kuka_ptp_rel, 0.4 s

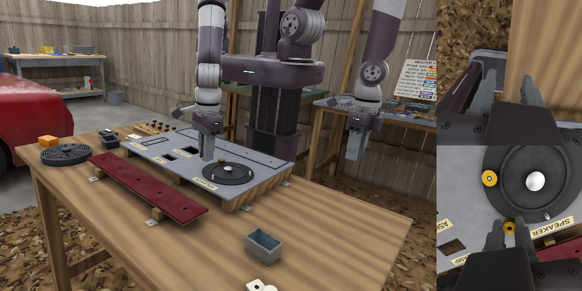R joints -43 50 35 69 0 27 -122, 375 110 101, -1 -1 -100, 26 97 -1, 18. L joints 80 17 58 105 21 0 -15, 103 432 133, 0 0 -100, 100 -6 0, 38. Torso joints 894. Base. Camera 913 643 413, -69 -63 -35, -68 73 5

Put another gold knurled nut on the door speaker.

R: PTP_REL {A1 -3.14, A2 10.41, A3 -7.06, A4 -11.55, A5 -0.24, A6 8.21, A7 -6.69}
R: GRIP(0.0)
L: PTP_REL {A1 -0.01, A2 -0.23, A3 0.22, A4 0.00, A5 0.01, A6 -0.02, A7 0.00}
